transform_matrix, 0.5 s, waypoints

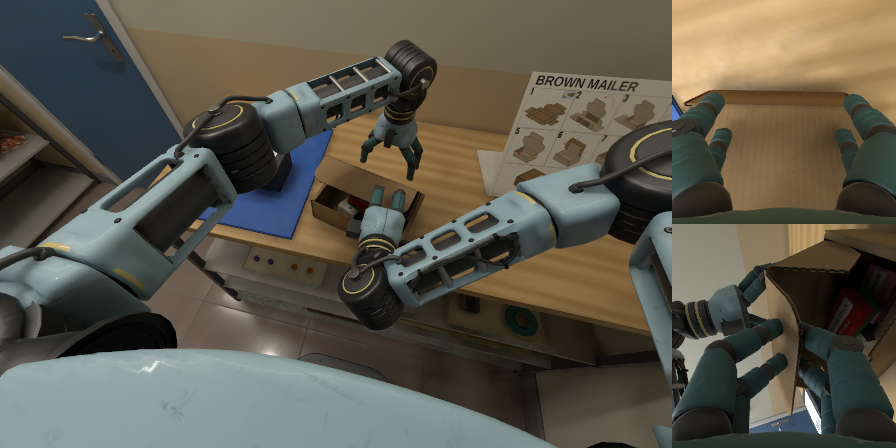R 440 -2 1039, 96 0 -28, -28 7 -96, 0, tips 18 -7 129, 19 6 130, -19 9 132, -19 -3 129. L 595 1 990, 10 -2 -99, -25 -97 0, 104, tips 18 60 131, 19 -60 131, -19 -60 131, -19 60 131. Base. Head 14 57. Camera 121 17 1425, 52 13 -84, 24 -97 0
right matrix: -0.017 -0.276 0.961 0.440 -0.998 0.067 0.002 -0.002 -0.065 -0.959 -0.276 1.039; gripper: 0.000; thumb: 0.018 -0.007 0.129; index: 0.019 0.006 0.130; middle: -0.019 0.009 0.132; ring: -0.019 -0.003 0.129
left matrix: 0.962 -0.252 0.105 0.595 -0.251 -0.968 -0.023 0.001 0.107 -0.005 -0.994 0.990; gripper: 0.104; thumb: 0.018 0.060 0.131; index: 0.019 -0.060 0.131; middle: -0.019 -0.060 0.131; ring: -0.019 0.060 0.131
base: 0.000 0.000 0.000
head: 0.240 1.000

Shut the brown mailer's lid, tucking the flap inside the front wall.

right matrix: -0.015 -0.283 0.959 0.442 -0.997 0.080 0.008 -0.003 -0.079 -0.956 -0.283 1.038; thumb: 0.019 0.018 0.115; index: 0.019 -0.027 0.106; middle: -0.019 -0.029 0.102; ring: -0.019 0.023 0.111
left matrix: 0.962 -0.253 0.104 0.590 -0.252 -0.968 -0.022 0.000 0.107 -0.005 -0.994 0.986; ring: -0.019 0.060 0.132
